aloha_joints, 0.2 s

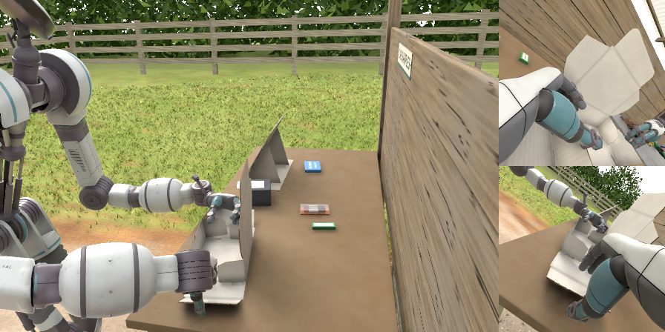R joints 55 55 -51 88 115 -66 -82, 622 -264 63, 0 26 -97, -2 97 26, 73, tips 21 9 153, 30 100 154, 6 105 154. L joints 14 14 1 98 97 -49 -4, 615 118 85, 7 -98 -18, -99 -4 -15, 60, tips 32 -9 157, 30 -87 154, 9 -91 153. Torso joints 518. Base. Camera 864 -1166 758, -11 93 -34, 99 11 -3
[0.238, 0.252, 0.024, 1.717, 1.686, -0.859, -0.072, 0.51, 0.032, -0.009, 0.157, 0.030, -0.087, 0.154, 0.009, -0.091, 0.153, 0.959, 0.960, -0.899, 1.536, 2.007, -1.151, -1.424, 0.62, 0.021, 0.009, 0.153, 0.030, 0.100, 0.154, 0.006, 0.105, 0.154, 0.518, 0.000, 0.000, 0.000]

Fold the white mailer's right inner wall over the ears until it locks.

[0.242, 0.246, 0.024, 1.695, 1.691, -0.863, -0.083, 0.54, 0.022, -0.004, 0.156, 0.030, -0.087, 0.154, 0.006, -0.091, 0.153, 0.956, 0.949, -0.899, 1.518, 2.001, -1.151, -1.436, 0.55, 0.021, 0.013, 0.153, 0.030, 0.095, 0.154, 0.006, 0.100, 0.154, 0.517, 0.000, 0.000, 0.000]
